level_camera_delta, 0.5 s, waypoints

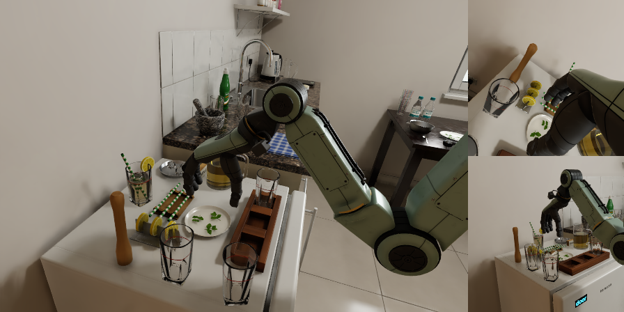R -17 354 506, 1 100 1, -94 0 35, 85, tips 20 4 149, 27 108 150, 5 108 150, -16 108 146. Camera 527, 4 45 89, 100 -9 0

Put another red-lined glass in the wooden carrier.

R434508421499473501499t500500500i500500500m500500500r500500500
